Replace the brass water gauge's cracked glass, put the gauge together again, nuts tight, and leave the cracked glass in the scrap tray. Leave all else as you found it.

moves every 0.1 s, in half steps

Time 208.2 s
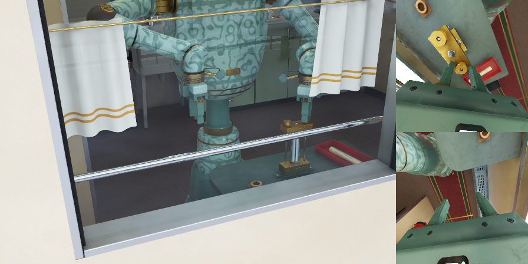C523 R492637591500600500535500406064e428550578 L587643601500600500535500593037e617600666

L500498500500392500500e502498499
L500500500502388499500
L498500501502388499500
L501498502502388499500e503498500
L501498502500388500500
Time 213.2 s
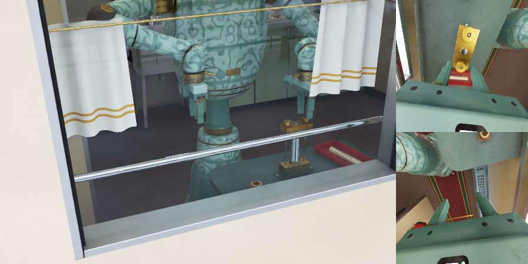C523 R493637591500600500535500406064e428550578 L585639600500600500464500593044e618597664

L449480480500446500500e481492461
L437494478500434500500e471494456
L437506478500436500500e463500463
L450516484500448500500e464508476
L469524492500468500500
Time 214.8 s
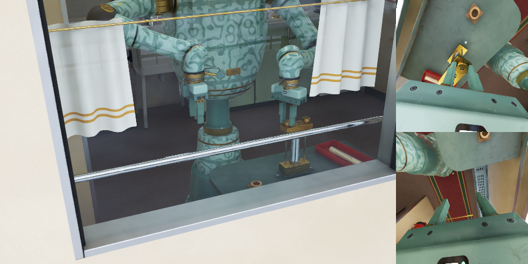C523 R493637591500600500535500406064e428550578 L570644595500600500434500575027e608599655

L497498503498558501500
L497498503498560501500e497504503
L497498503501558502500
L497500503501538502500
hold
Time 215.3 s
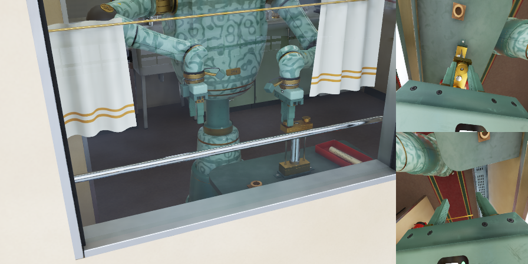C523 R492637591500600500535500406064e428550578 L570643595500600500469500595027e608599655

L498500504500506500500
hold
L498500504500506500500
L497500503500526500500
L497498503501548502500
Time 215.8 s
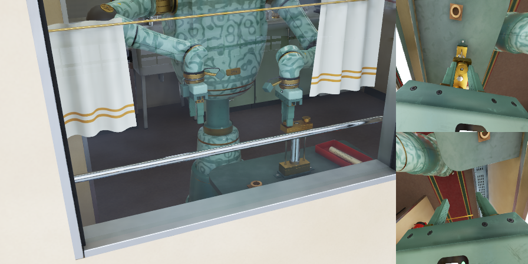C523 R493637591500600500535500406064e428550578 L570644594501600500480500598027e608599655

L498498504501558502500
L498498504500554500500e497504503
L500500503500536500500
hold
hold
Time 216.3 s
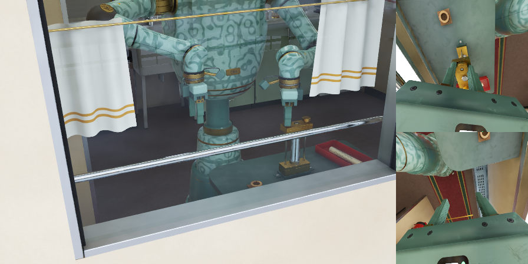C523 R492637591500600500535500406064e428550578 L570643595500600500510500599027e607599655

hold
L498500504501504502517
hold
L498498501500502500500
L500498500
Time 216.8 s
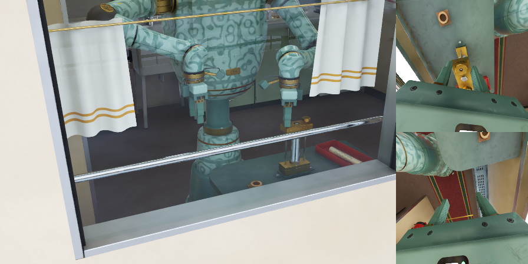C523 R492637591500600500535500406064e428550578 L569643595500600500512500599044e607599655

L500494500
L500488500
L503476503
L506464510
L512460524
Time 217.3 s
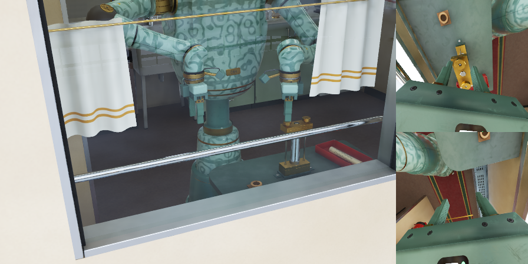C523 R492637591500600500535500406064e428550578 L570638596500600500512500599044e610597655

L522462542
L530470561
L539478577
L544482586e558488566
L544482589e555486574
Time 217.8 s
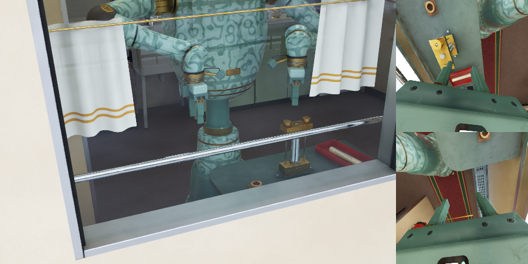C523 R492637591500600500535500406064e428550578 L578631612500600499512501599044e624593666

L540484584e549482574
L538486576
L530490564
L521492543
L512496524
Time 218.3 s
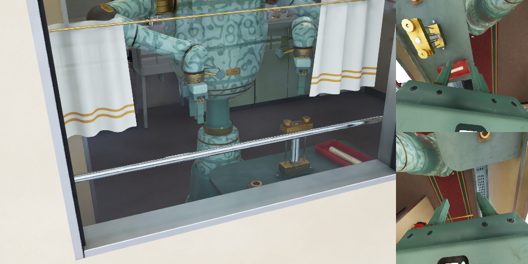C523 R492637591500600500534500406064e428550578 L587628631500600500512500599044e634588682

hold
hold
hold
hold
hold
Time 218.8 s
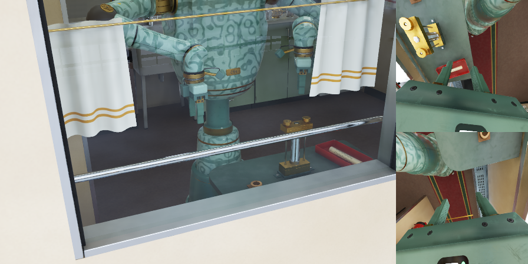C523 R492637591500600500535500406064e428550578 L588628631500600500512500599044e635587683

hold
hold
hold
hold
hold
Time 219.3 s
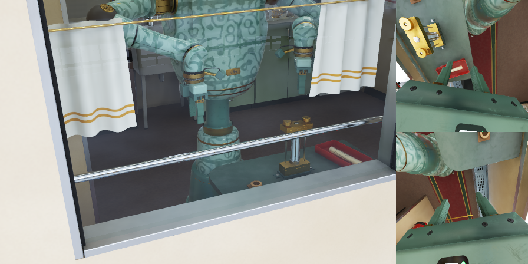C523 R492637591500600500535500406064e428550578 L588628631500600500512500599044e635587683

done
